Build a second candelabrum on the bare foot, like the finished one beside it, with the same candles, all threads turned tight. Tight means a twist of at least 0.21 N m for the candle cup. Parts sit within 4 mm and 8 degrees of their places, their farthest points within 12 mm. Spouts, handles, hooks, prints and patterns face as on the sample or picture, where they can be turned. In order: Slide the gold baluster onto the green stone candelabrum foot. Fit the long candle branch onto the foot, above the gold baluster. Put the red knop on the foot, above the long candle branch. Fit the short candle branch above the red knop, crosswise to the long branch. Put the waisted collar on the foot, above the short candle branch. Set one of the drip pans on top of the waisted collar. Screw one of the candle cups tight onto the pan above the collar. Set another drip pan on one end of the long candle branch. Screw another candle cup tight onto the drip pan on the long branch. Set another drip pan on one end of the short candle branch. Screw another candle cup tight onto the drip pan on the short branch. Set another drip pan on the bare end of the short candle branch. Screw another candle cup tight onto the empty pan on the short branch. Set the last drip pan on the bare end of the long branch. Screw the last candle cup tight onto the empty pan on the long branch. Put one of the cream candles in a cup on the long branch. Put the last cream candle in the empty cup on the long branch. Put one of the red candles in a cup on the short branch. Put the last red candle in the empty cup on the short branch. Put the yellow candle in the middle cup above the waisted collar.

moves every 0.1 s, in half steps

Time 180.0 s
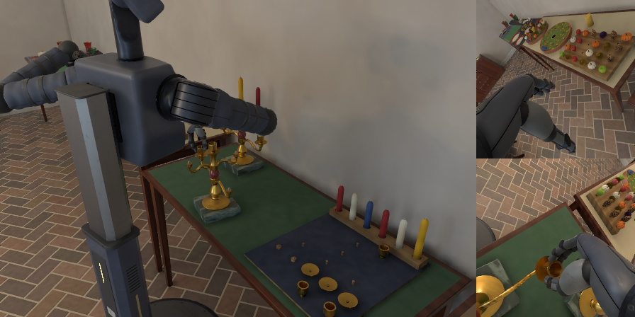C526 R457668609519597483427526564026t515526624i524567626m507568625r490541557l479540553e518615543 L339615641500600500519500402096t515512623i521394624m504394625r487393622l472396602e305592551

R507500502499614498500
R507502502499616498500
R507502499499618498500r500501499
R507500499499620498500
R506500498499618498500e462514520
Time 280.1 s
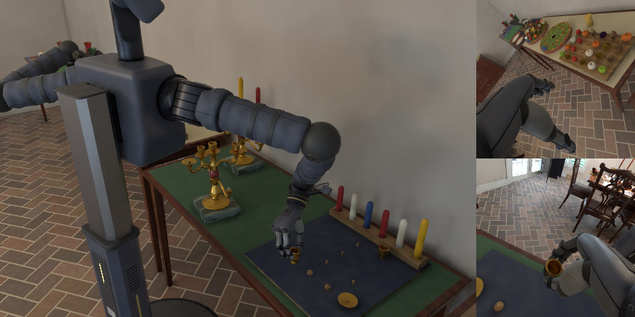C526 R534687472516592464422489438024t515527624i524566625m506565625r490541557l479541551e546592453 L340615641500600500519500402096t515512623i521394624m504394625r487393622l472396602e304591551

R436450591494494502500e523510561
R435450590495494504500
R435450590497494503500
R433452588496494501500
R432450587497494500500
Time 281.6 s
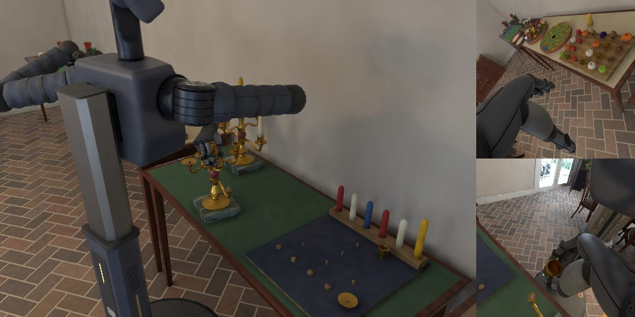C526 R477646540530591471447491416023t515527624i524566625m506565625r490542556l478542551e536592535 L340615642500600500519500402096t515512623i521394624m504394625r487393622l472396602e304591551

R417492584510488502500e423498589
R420500582511490504500
R424504578513490502500e420516563
R437510564510492502500
R452514549508496501500
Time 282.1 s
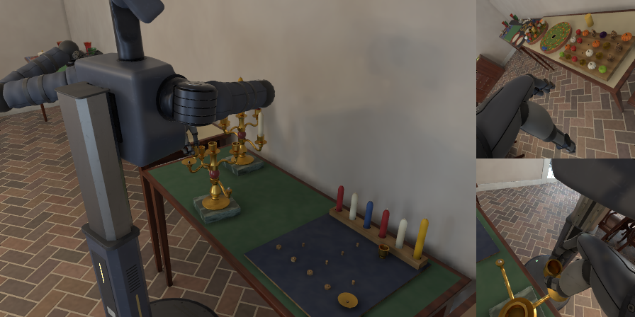C526 R455646561531593482455498411023t515527624i524566625m506565625r490542556l478542551e515594554 L340615642500600500519500402096t515512623i521394624m504394625r487393622l472396602e304591551

R471516530506498500500
R486514514e481522506
R497510505503498500500
hold
Rt502529489r500501500
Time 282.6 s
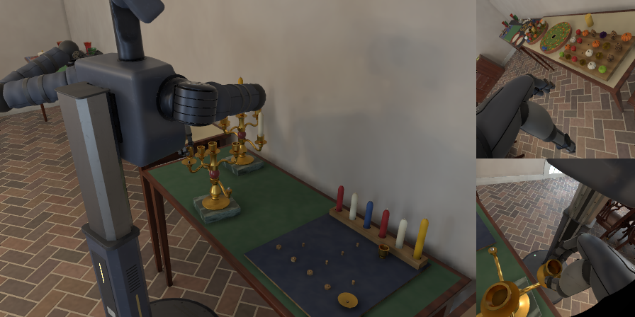C526 R451649566531594485457500410023t515527624i524566625m506565625r490542556l478542551e509597557 L340615641500600500519500402096t515512623i521394624m504394625r487393622l472396602e304591551

hold
R500500500
R499508498501502507500
R497516497502502512500
R500514497502500509500
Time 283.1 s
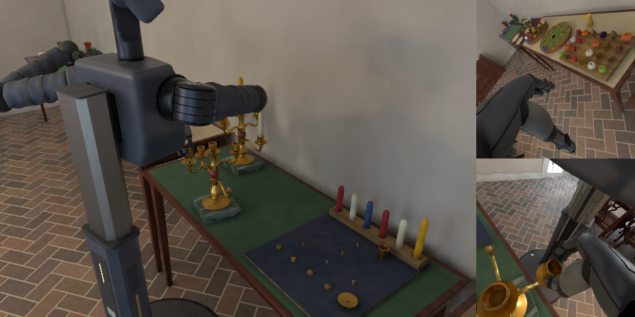C526 R451651566527595486456499410023t515527624i524566625m506565625r490543556l478542551e511599555 L340615641500600500519500402096t515512623i521394624m504394625r487393622l472396602e304591551

R500510497
R499508498
R500508500
R500506500
hold
hold
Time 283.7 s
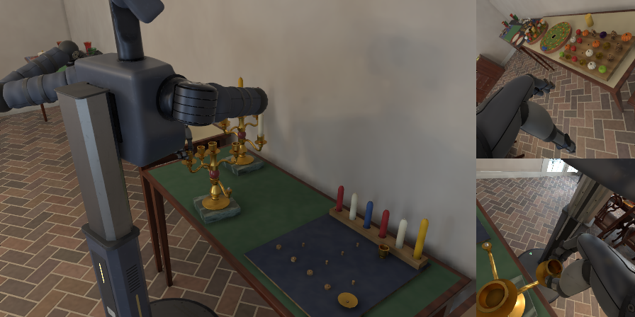C526 R450653566526596486456499410023t515527624i524565625m506565625r490543556l478542551e511600555 L340615641500600500519500402096t515512623i521394624m504394625r487393622l472396602e304591551

R501502502500520500500
R503502503500544500500
R503502503500574500500e557510456
R505502503500600500500
R507502505501612502500
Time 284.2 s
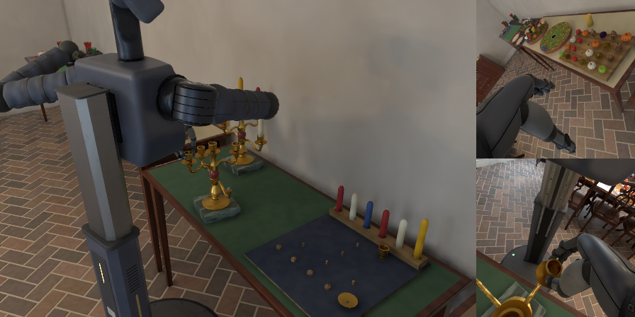C526 R451653566516596476418499443023t515527624i524565625m506565625r490543556l478542551e522603546 L340615641500600500519500402096t515512623i521394624m504394625r487393622l472396602e304591551

R508502503501616502500e586510403
R508502503500616500500e581502397
R508504501500614500500e571498395
R508502501500608500500
R507502499501600502500e538508412
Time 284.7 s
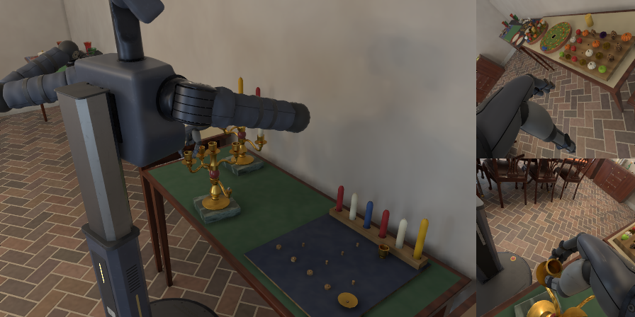C526 R451653566488596474409500541023t515527624i524566625m506565625r490543556l478542551e541603521 L340615641500600500519500402096t515512623i521394624m504394625r487393622l472396602e304591551

R504502499501596502500e512564409
R505502496500596500500e483606409
R506502498500592500500
R504502499500576500500
R503502500500556500500
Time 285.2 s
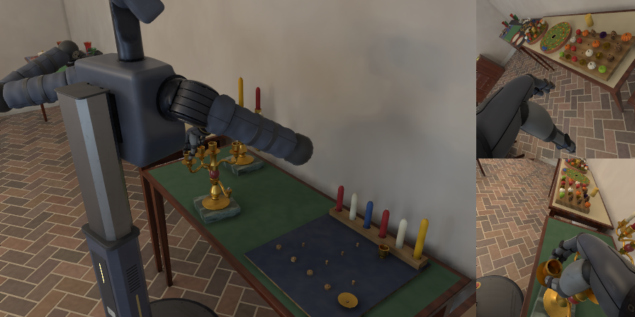C526 R451653566472596491467499594023t514527624i524565625m506565625r490543556l478542551e539622502 L340615641500600500519500402096t515512623i521394624m504394625r487393622l472396602e304591551

R503502500500530500500
hold
R503502503
hold
Rt502519494i498490497m500490496
R503502503502498499500t500505499i500498499m500498499
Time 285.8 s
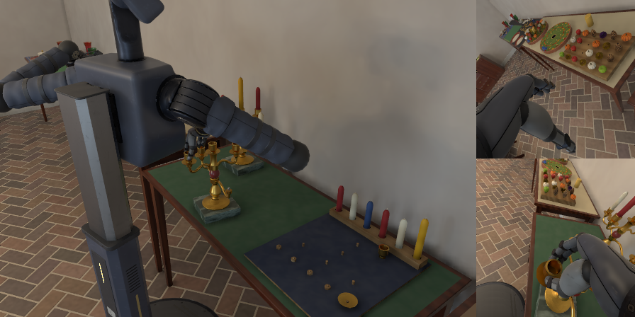C526 R451653566471596495480499598024t515527624i524565625m506565625r490543556l478542551e538625501 L340615641500600500519500402096t515512623i521394624m504394625r487393622l472396602e304591551

R503502503500494500500t500499500i500501500m500501500
R503502503500486500500t500498500i500503500m500503500
R500502503500474497500t499497500i500504500m500504500
R497500503498458491500i500504500m500504500
R495498504494446487500i500502500
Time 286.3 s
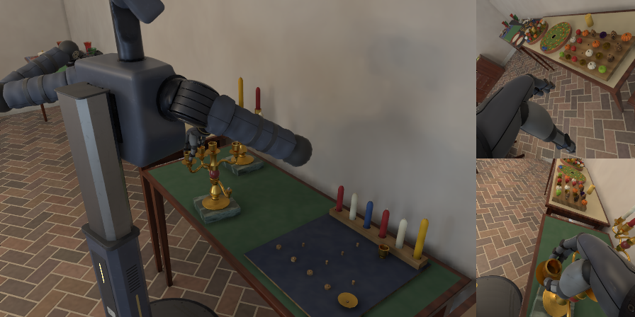C526 R452654566476596489461500592032t514522624i524569625m506569625r490543556l478542551e540620505 L340615641500600500519500402096t515512623i521394624m504394625r487393622l472396602e304591551

R494498502494440484500t500499500r500498503l500499503
R494498502497440481500m500501500r500497504
R494498500500440482500t501501500r500498506l501498506
R496498498501440483500r500500504l500499504
R496498498504442483500i500501500r500500503l500500503
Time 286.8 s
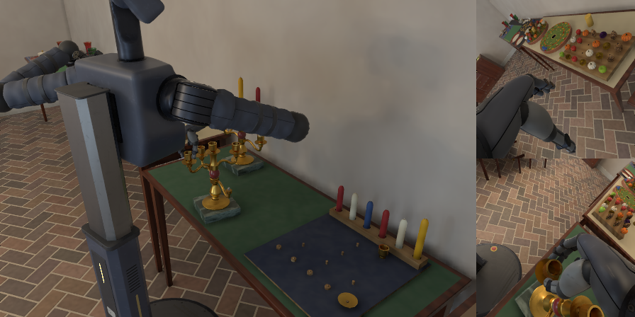C526 R451654566501598481419512557033t515522624i524570625m506571625r490540562l478540556e539609521 L340615641500600500519500402096t515512623i521394624m504394625r487393622l472396602e304591551

R496498498504442483500r500500502l500500502
R496498498507442484500r500500502
R496500495508442485500r500500502
R498500494511442485500r500500502l501500501
R499500496511436488500
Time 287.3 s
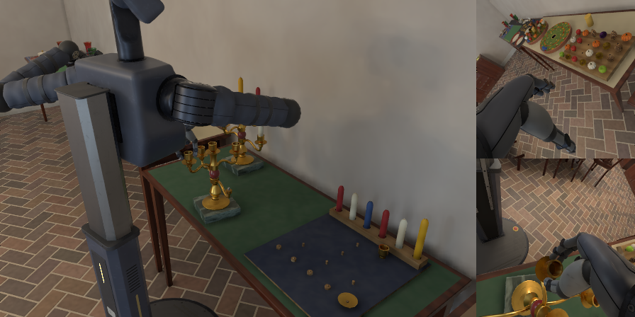C526 R451653566523597495403523509033t515523624i524571625m506571625r490540565l478540558e534603533 L340615641500600500519500402096t515512623i521394624m504394625r487393622l472396602e304591551

R500500494506416495500
R500500494502396499500l500499501
R502500496500386500500
R503500497500384500500
R503500497500384500500
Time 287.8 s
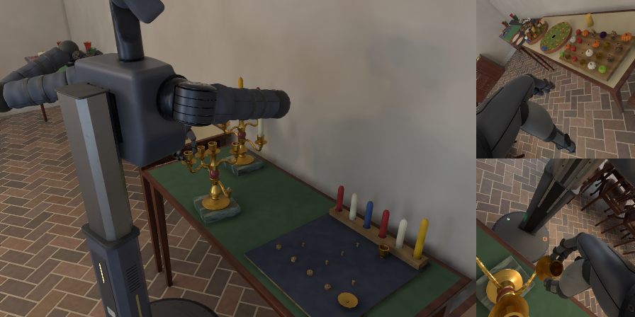C526 R451653565518597519436526428033t515523624i524571625m506571625r490540566l478539559e527599543 L340615642500600500519500402096t515512623i521394624m504394625r487393622l472396602e304591551

R503500497500386500500
R504500499500386500500e466476537
R506500500500386500500
R504500502500386500500e471502522
R503500500500392500500
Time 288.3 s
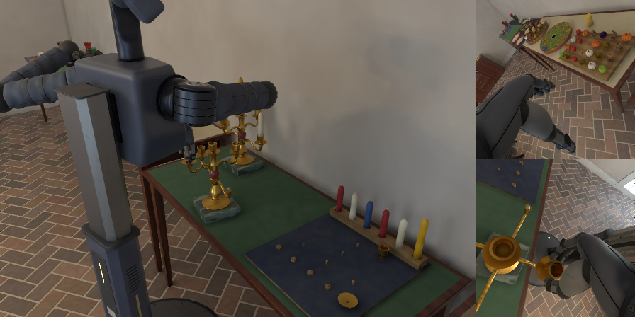C526 R451653565491597525532526409033t515523624i524571625m506571625r490540566l478539559e517595552 L340615641500600500519500402096t515512623i521394624m504394625r487393622l472396602e304591551

R501500502500416500500
R503500500500444500500e491504505
R500500500500474500500
hold
R500498500500500500500
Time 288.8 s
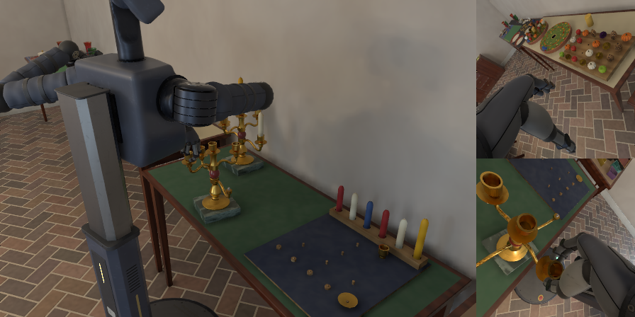C526 R451653565481597518569526432033t515523624i524571625m506571625r490540566l478539559e515596554 L340615641500600500519500402096t515512623i521394624m504394625r487393622l472396602e304591551

R500500500
hold
Rt500505500i500496500m500496500
R500500500500502500500
R500500500500506500500i500496500m500496500
R500500500500514500500t500501500i499500500m500499500
R499500498500532500500t501506499i499498500m500497499r500500499l501500499
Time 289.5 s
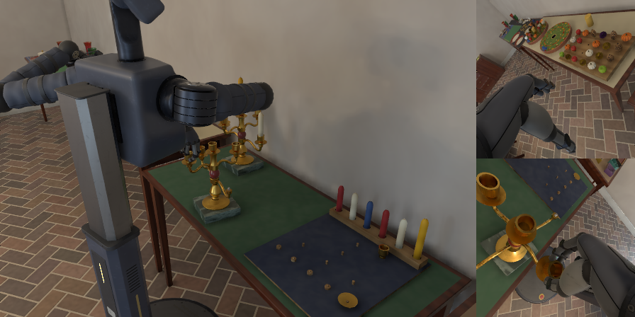C526 R451653565482597519565526429029t515525625i524568625m506569626r490540566l478539559e515596553 L340615641500600500519500402096t515512623i521394624m504394625r487393622l472396602e304591551

R497500497500570500500t501512497i499495499m500494498r500500497l501500497
R496500498500602500500t502515496i500493498m500493497e520508483
R496500498500616500500r500500497e527498479
R497500500500618500500t501511498m499493498r500500497l501501497
R496500501501616502500t501509498i499495499
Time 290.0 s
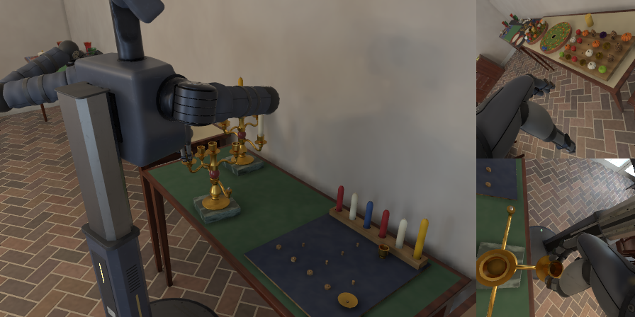C526 R451653565504597525486526404026t515527624i524568625m507569625r490540562l479539556e521599549 L340615641500600500519500402096t515512623i521394624m504394625r487393622l472396602e304591551

R497500503501616502500t502510498r500500497
R497500503500618500500t502512497i499494499r500501497l500500498e536516459
R498500504500618500500t502513497m500492498l500500498
R500500506500616500500t502514496i499493498r500501497l500500498
R500500506500616500500l500501498
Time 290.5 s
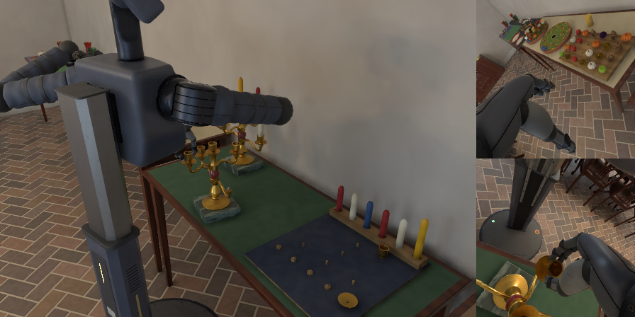C526 R451653565525597508409526468026t515527624i524568625m506568625r490541558l479540552e530604537 L340615641500600500519500402096t515512623i521394624m504394625r487393622l472396602e304591551

R501500504500618500500r500501498
R502500506502618499500
R502500506502616499500
R504500505500616500500m500492497r499502499l500501500
R504500505500618500500
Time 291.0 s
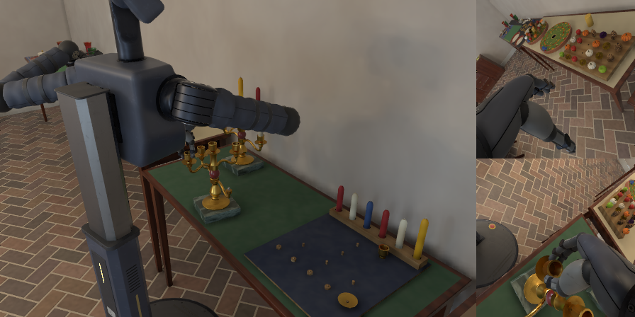C526 R451653565519597482429526566026t516527624i524568625m506568625r490542556l478541551e534610530 L340615641500600500519500402096t515512623i521394624m504394625r487393622l472396602e304591551

R505500503500610500500
R504500502500586500500
R503500503500558500500
R501500502499528498500t500514497
R501500502499508498500
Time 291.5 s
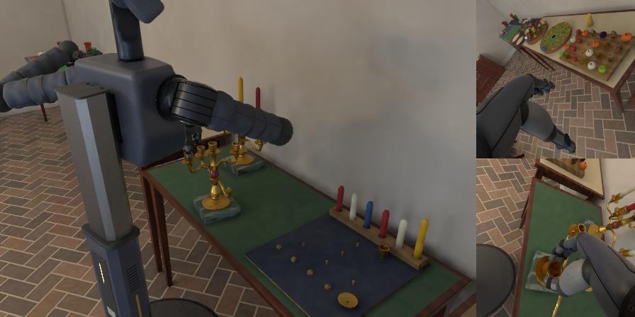C526 R451653566503597475486526596026t516527624i524567625m506567625r490543556l478542551e529617530 L340615641500600500519500402096t515512623i521394624m504394625r487393622l472396602e304591551

hold
hold
R501500502500498500500t500510498i499496500m500496499
R501500502500494500500t500502500i500499500m500499500
R500500500500486500500t500499500i500501500m500501500
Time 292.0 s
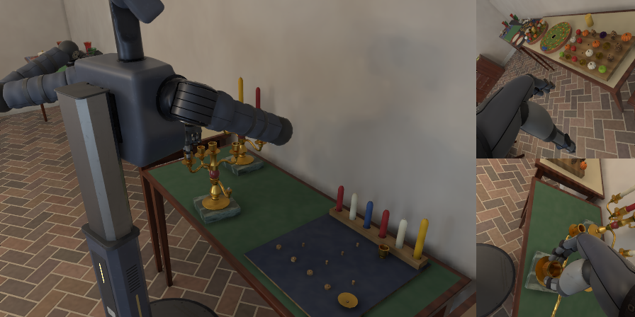C526 R451653566504597475484526595028t516525625i524567625m506568625r490543556l478542551e529617530 L340615641500600500519500402096t515512623i521394624m504394625r487393622l472396602e304591551

R500500500500472500500t500498500i500503500m500502500
R499500498500438500500m500503500
R497500497499404498500i500502500m500502500
R497500497500388500500
R497500497500386503500t500499500
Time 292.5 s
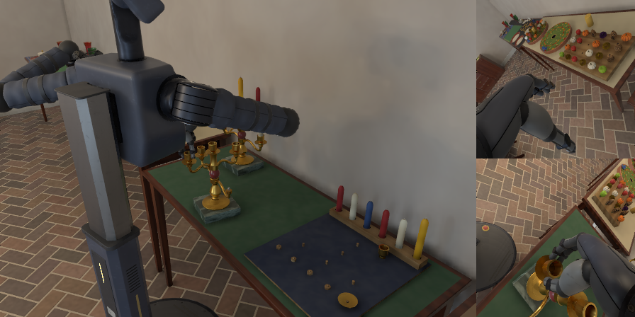C526 R451653566521596484424526560032t516524625i524571625m506570625r490543556l478542551e533610530 L340615641500600500519500402096t515512623i521394624m504394625r487393622l472396602e304591551

R496500495498384501500
R498498494500384500500
R499498496501384502500
R502500496498386501500
R502500496498386501500i500499500m500499500
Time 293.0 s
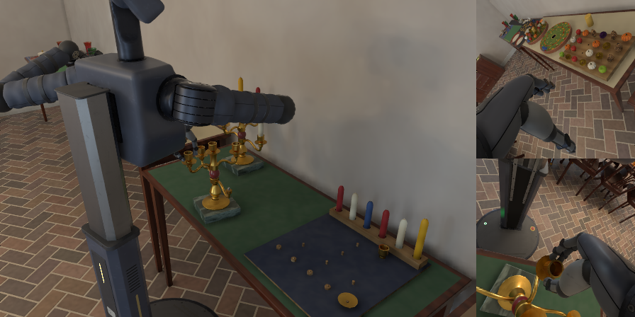C526 R451653565524597510411526462033t516523625i524571625m506571625r490543556l478542551e531602537 L340615641500600500519500402096t515512623i521394624m504394625r487393622l472396602e304591551

R502500496500384500500i500498500
R503500497500384500500
R504500499500384500500
R504500499500384500500
R504500499500386500500
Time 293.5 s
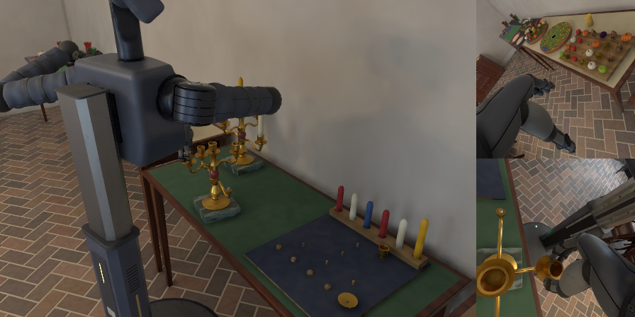C526 R451653565502597526492526404032t516523625i524570625m506570625r490543556l478542551e521598548 L340615641500600500519500402096t515512623i521394624m504394625r487393622l472396602e304591551

R506500500500386500500e470494526
R506500500500390500500e470502520
R503500500500412500500
R501500502500438500500
R501500502500468500500
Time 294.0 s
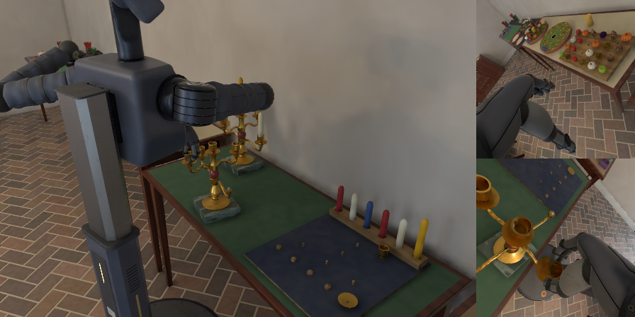C526 R451653565483597520563526427032t516523625i524569625m506570625r490543556l478542551e516596553 L340615641500600500519500402096t515512623i521394624m504394625r487393622l472396602e304591551

R500500500500490500500r500499502l500499501
hold
Rl500500501
Rt499506500i499496500m500496500r500498509l501498508
R500500500500502500500i499495500m500495500
